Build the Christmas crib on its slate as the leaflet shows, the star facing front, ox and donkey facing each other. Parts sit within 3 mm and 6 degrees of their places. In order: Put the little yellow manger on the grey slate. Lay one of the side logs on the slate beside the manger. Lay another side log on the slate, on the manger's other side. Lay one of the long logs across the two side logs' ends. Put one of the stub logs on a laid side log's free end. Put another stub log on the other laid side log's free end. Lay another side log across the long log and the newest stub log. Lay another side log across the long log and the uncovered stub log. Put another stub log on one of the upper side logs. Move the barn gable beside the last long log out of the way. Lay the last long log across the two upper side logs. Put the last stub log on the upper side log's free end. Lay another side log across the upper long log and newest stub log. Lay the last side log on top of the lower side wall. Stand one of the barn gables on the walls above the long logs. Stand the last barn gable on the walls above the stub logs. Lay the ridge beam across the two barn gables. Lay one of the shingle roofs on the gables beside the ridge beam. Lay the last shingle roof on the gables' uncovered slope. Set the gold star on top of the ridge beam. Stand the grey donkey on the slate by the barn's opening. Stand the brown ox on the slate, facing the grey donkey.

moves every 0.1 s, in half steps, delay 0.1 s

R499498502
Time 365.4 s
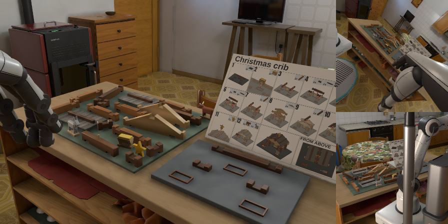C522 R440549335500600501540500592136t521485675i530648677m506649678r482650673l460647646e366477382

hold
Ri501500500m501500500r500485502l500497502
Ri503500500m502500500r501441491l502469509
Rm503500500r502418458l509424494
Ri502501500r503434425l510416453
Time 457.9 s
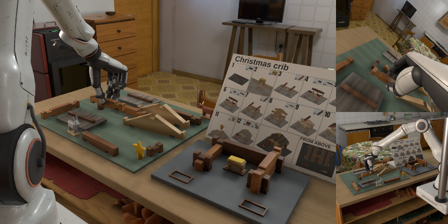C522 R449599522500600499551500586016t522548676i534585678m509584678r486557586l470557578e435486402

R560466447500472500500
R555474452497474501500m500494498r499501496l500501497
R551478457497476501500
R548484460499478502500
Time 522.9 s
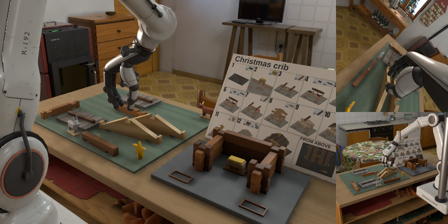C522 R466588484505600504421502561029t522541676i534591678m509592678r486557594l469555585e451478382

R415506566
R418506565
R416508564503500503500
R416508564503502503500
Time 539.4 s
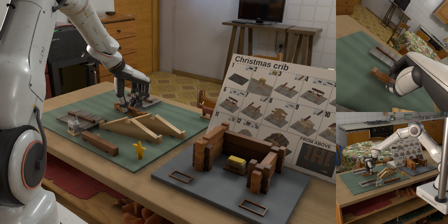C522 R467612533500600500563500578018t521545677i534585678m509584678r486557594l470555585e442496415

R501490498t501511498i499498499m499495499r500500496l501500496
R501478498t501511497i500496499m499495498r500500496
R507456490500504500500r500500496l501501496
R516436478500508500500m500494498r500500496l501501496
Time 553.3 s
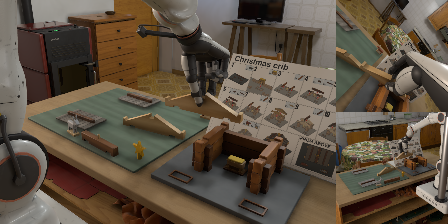C522 R530575460513599489555502584016t521547677i534583678m509584678r486561580l469560572e444473364

R595502456
R593508455500504500500
R580520460500504500500
R560526471499504497500
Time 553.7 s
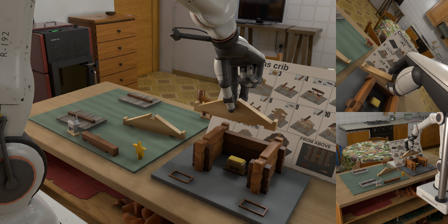C522 R550576451512599489557503582016t521547677i534583678m509584678r486561580l469560572e452474367

R533526484
R509518493
R499508497
hold
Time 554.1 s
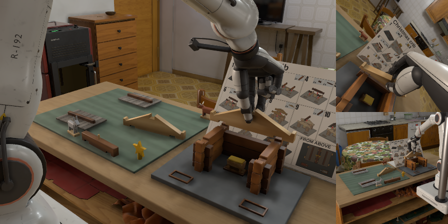C522 R559581447512599488559503581016t521547677i534583678m509584678r486561580l469560572e458476370

hold
hold
hold
hold
R496498500
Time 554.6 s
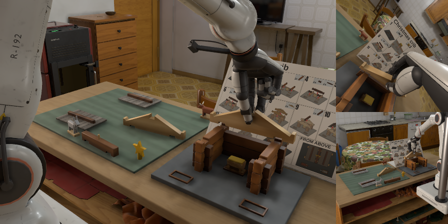C522 R559582447512598488559502581016t521547677i534583678m509584678r486561580l469560572e458476370

hold
hold
hold
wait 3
R498498499500504500500
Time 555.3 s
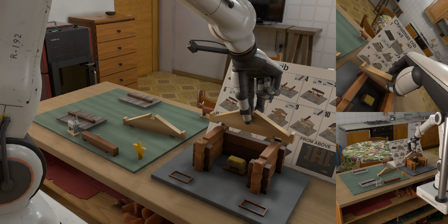C522 R558582447512598488559502581016t521547677i534583678m509584678r486561580l469560572e458476370

R498498499499506502500
R498504499499504502500
R498510499
R499514497
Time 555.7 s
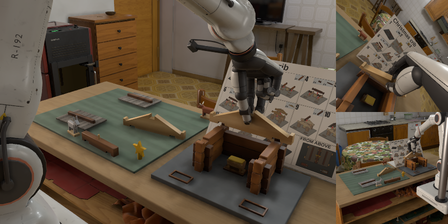C522 R558583447511599487561503579016t521547677i534583678m509584678r486561580l469560572e458476370

R499512497
R499512497
R498512499t501509498i499495499m500497499
R498508499t500503499i500498499m500499499
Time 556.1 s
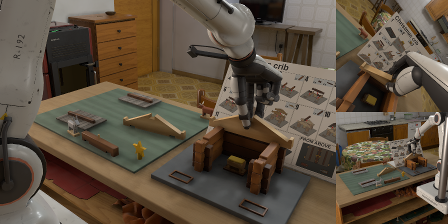C522 R558586447511599487561503579016t521547677i534583679m509584678r486561580l469560572e459477371

Rt500499500i500501500m500501500
R499500497t500499500m500501500
Rt500498500i500502500m500502500
Rt500498500i500503500m500503500
Rt500495500i500507500m500505500r500499502l500499502
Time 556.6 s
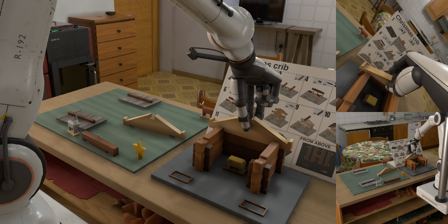C522 R558587447511599487561503579020t521544677i534585679m509586678r486561580l469560572e459477371

Rt500495500i500508500m500507500r500500505
Rr500499506l501497507
Rr500499504l502496506
R498496499r500495506l501498507
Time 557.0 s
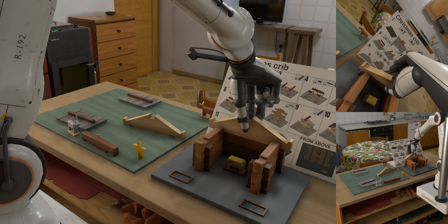C522 R558587447511599487561503579033t521539677i534594679m509593678r486560585l469557577e459477371

R500484500r500498507l501500505
R500470500r500498505l500501504
R498458499r500500503l500500502
R492454503t500502500i499498500r500500502
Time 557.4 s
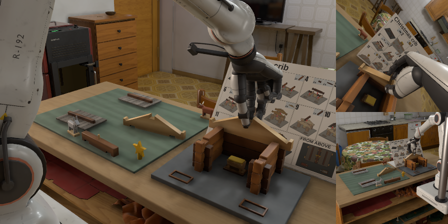C522 R558583447511599487561503579034t521539677i534594679m509594678r486557592l470556584e458476371

R467456521500498500500m500498500
R439462541500496500500l501500501
R420474555500494500500
R411488560500494500500
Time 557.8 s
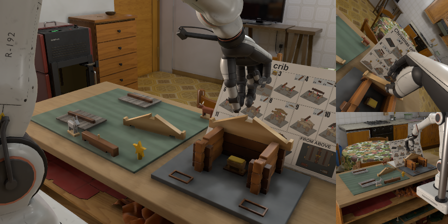C522 R550574454512599488560503580030t521541677i533592679m509592678r486557594l470556585e453475368

R410500562500494500500
R408504563502494501500
R409510561502494501500
R411512560502494501500
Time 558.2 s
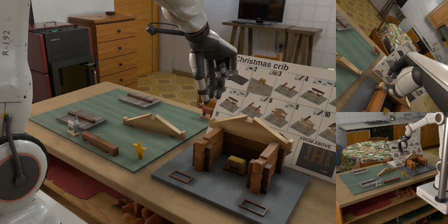C522 R531575467513598488556502583030t521541677i533592679m509592678r486557594l470556585e448474368

R412518558502492501500
R412522558502492501500
R415526557502494501500
R416532558502494501500
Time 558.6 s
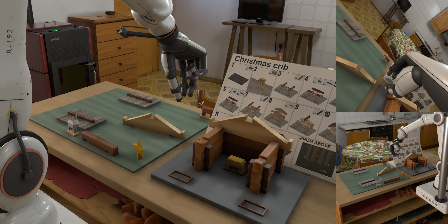C522 R512579481515598489552501585030t521541677i533592679m509592678r486557594l470556585e445474371

R417540556502494501500
R421548551502494501500
R437554540504494502500
R454558530
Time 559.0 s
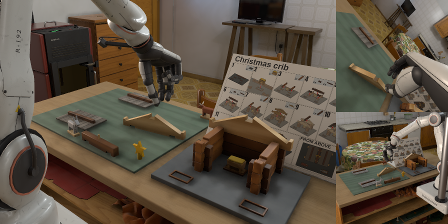C522 R495588493516598490548501587030t521541677i533592679m509592678r486557594l470556585e444476379

R474546515
R492528503
R499510497502498501500
hold
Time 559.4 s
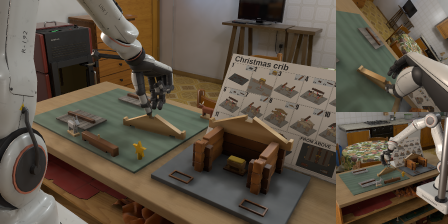C522 R490597496515598491548501588030t521541677i533592679m509592678r486557594l470556585e445478386

hold
hold
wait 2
R503498497
hold
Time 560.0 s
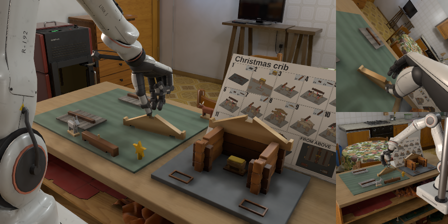C522 R490597496515598491547500588030t521541677i533592679m509592678r486557594l470556585e445478386

hold
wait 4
R500510496
R500522496
R499528497499502502500
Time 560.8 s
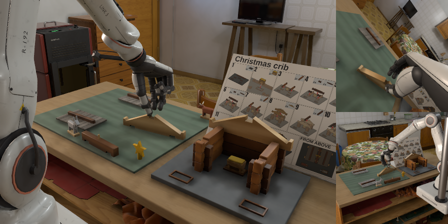C522 R490598496515598491547500588030t521541677i533592679m509592678r486557594l470556585e445478386

R501526498
R501528498500500500500
R500526496t500504500i500495500m500497500
R499516497t500506500i500493500m500495500
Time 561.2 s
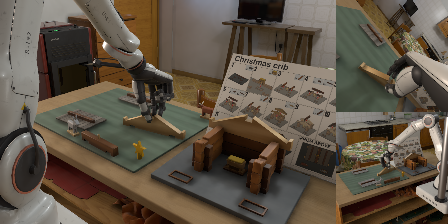C522 R490604496514598491548501588030t521541677i533592679m509592678r486557594l470556585e446480390

R501508498t500506500i500493500m500495500
R501502498t500506500i500493500m500495500
Rt500503499i500498499m500495500
Rt500501499m500498500
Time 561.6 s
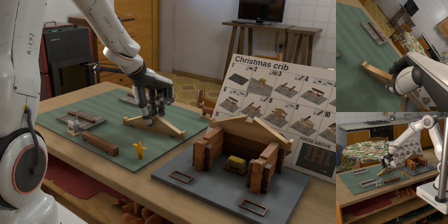C522 R490607496515598491547501588018t521547677i534585679m509586678r486557594l470556585e446481391

Rt500507498i499495498m500499499r500500499l500500499
R499496497t501511497i499493498m500497498r500500496l500500497
R499486497t501513497i499492499m499495498l501500496
R501472494i499492498m499495498r500500496l501501496
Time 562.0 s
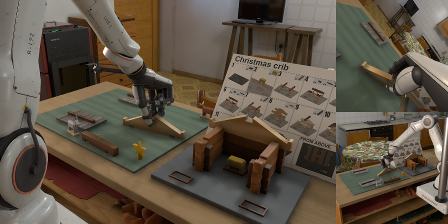C522 R490607496515598491547501588016t521547677i534584678m509585678r486557593l470556583e446481391

R504450486r500500496l501501496
R509434473t502512497r500500496l501501497
R515426454500502500500r500501496l500501497
R521430435500504500500r500501496l500501497
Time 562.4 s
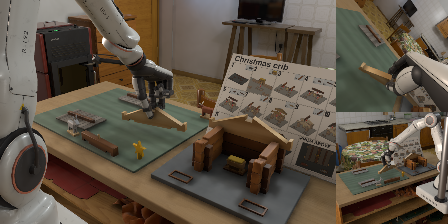C522 R491598494515598491547501588015t520547677i534583679m509585678r486557587l470557578e445478384

R527438422499504502500
R532446416497504501500r499501496l500501497
R537456414497504501500
R541462413497506501500
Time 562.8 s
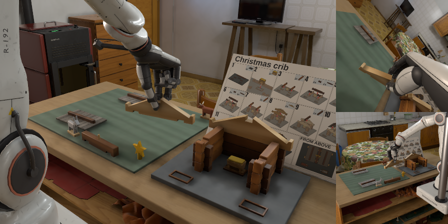C522 R496585478515599491550500587015t521547677i534583679m509585678r486558583l470558575e441473367

R546468413r500502498l500501499
R550472415497504501500
R558476416497506501500
R561480418r499502499
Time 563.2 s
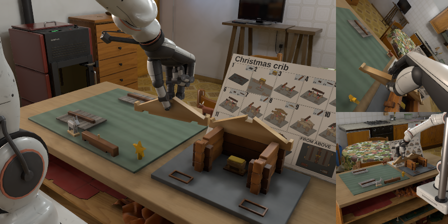C522 R505578460514599491552501585015t521547677i534583679m509585678r486560580l469560573e436472353

R564486421496506498500
R567490424496506498500
R573494427497506501500
R576498430
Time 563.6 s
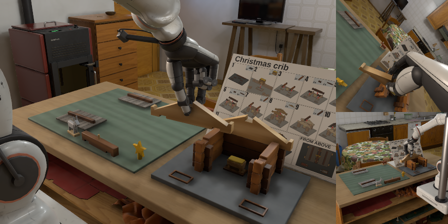C522 R517575445513599490555501583015t521547677i534583679m509585678r485561579l469560573e431472349

R578504435496504498500
R578510440496506498500
R567522450
R551528463499504497500
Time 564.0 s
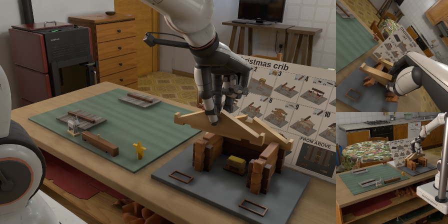C522 R535576430511599489558502581015t521547677i534583679m509585678r485561579l469560573e433472352

R528526480
R510518491
R501508498
R498502499
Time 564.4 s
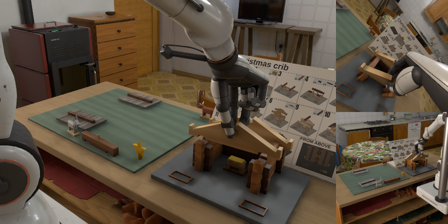C522 R542581425511599489559502581015t521547677i534583679m509585678r485561579l469560573e438472355

hold
hold
Rt503512497m500495497
hold
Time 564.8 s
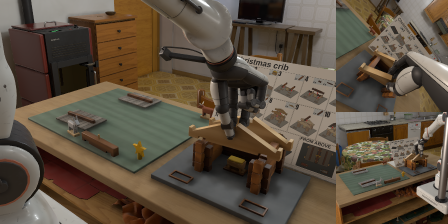C522 R542581424512599488559502580015t521547677i534583679m509585678r485561579l469560573e438472355

R498500499
R497500501
hold
hold
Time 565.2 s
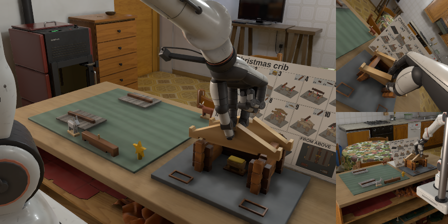C522 R542582425512599488559502580015t521547677i534583679m509585677r485561579l469560573e438472355

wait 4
R500498500501502503500
R503498499503504503500
R503500499503506503500
R503500499501506503500
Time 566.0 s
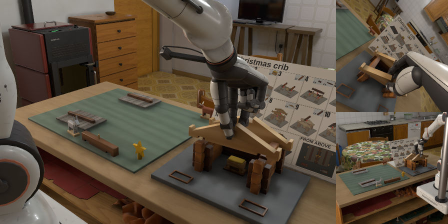C522 R542582425511599489561502580015t521547677i534583679m509585677r485561579l469560573e438472355

R500504500
R500510500
R498514499
R498514499
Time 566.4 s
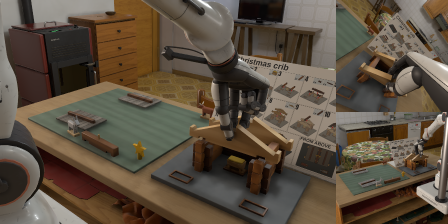C522 R542583425509599489563503578015t521547677i534583679m509585677r485561579l469560573e439472356

R498512499
R501512498t502510498i499495499m500497499
R501510498t501503499i500498499m500499499
Rt500499500i500501500m500501500
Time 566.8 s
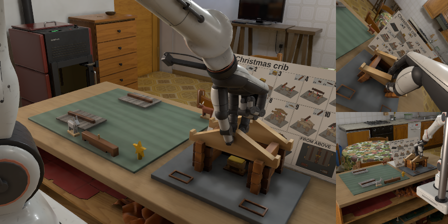C522 R542586425509599489563503578016t521547677i534583679m509585677r485561579l469560573e441472357

R498502499t500499500m500501500
Rt500499500i500502500m500502500
Rt500498500i500503500m500503500
Rt500495499i500507499m500506500r500499502l500499502
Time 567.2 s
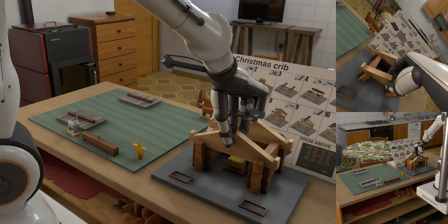C522 R542587425509599489563503578019t521545677i534585679m509586677r485561579l469560573e441472357

Rt500494499i500509499m500507500l500500504
Ri500506500m500504501r500497508l501498505
Rt500498500r500498505l502497508
R501496498r501496506l502497505
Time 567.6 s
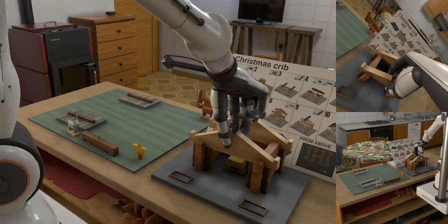C522 R542587425509599489563503578033t521539676i534594678m509593678r486559583l468559576e441472357

R501484498r501498505l501498504
R498470499r500499504l500500503
R497460501l500500502
R492456503t501503500i499498500m500498500r499501503l500500502
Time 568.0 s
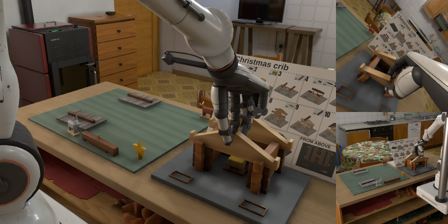C522 R542584425509599489563503578034t521539677i534594678m509593678r486556591l470555583e440472356

R465460515502502501500t501504499i499497499m500498499r500501502l501500500
R433468530t500502500i500498500m500499500r500501502l501500500
R414480539
R406490542498500499500
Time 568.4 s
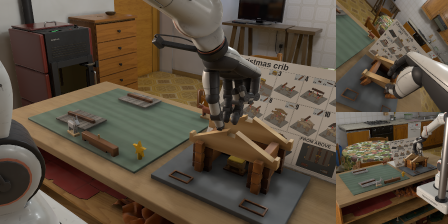C522 R535576429509599490563502577028t521542676i533592678m509591678r486557593l470556584e433472352

R403500543500502500500
R400506544
R400510544
R402514545
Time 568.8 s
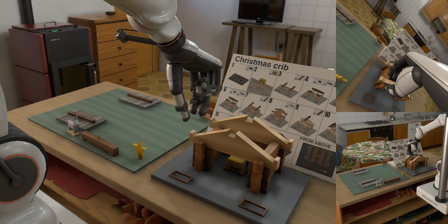C522 R514575438511599490564501577029t521541677i534592678m509592678r486557594l470556584e427473343

R403518543499502502500
R403520543
R402522545501500503500
R405526544501500503500
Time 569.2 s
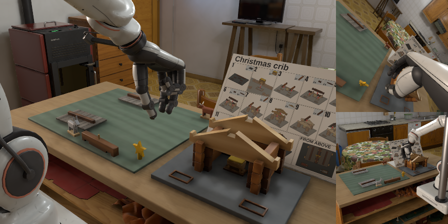C522 R496578446512599489565501576029t521541677i534592678m509592678r486557594l470556584e430473340

R406530542
R404534541
R407538540501502503500
R409544539
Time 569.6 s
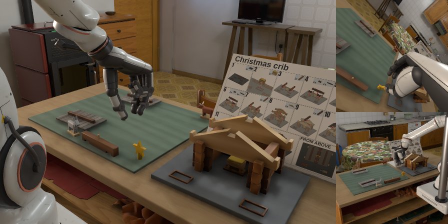C522 R473584457513599489566500576029t521541677i534592678m509592678r486557594l470556584e435472345

R414550539
R420558535
R438564528
R456564520
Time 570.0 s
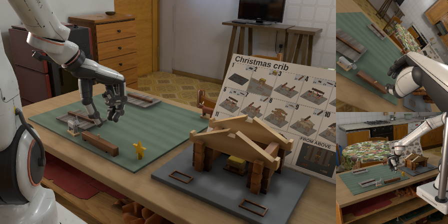C522 R455595466513599489566499575029t521541677i534592678m509592678r486557594l470556584e435472360

R476548509
R491530501501502503500
R501512498
hold
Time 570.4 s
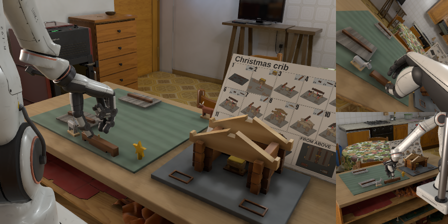C522 R448605469512599489567500574029t521541677i534592678m509592678r486557594l470556584e433473370

hold
hold
R502500496
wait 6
R503498499
hold
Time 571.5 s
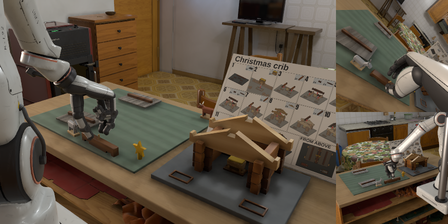C522 R448606469512599489567500574029t521541677i534592678m509592678r486557594l470556584e433473371

hold
hold
R503506497500498500500
R503514497
R503516497
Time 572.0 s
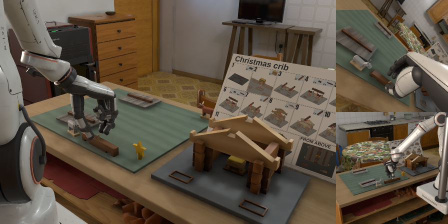C522 R449606469512599489567500575029t521541677i534592678m509592678r486557594l470556584e433474371

R503514499
R501516498
R501516498t500502500i500496500m500497500
R501512498500500500500t500504500i500494500m500494500
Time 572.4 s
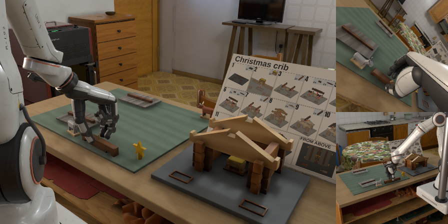C522 R449610469512599489566500575029t521541677i534592678m509592678r486557594l470556584e433474374

R501506498t500504500i500494500m500494500
Rt500504500i500494500m500494500
Rt500504500i500494500m500494500
Rt500499500i500498500m500498500
